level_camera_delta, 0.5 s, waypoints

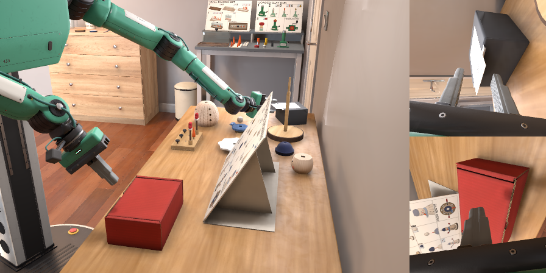R -222 446 819, 60 80 4, -80 60 -5, 0. L 307 530 1659, 86 19 48, -20 98 -3, 40. Base. Camera 615, 0 38 93, 100 0 0

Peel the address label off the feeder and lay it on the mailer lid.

R501499501 L518504510500501501500 B500500500
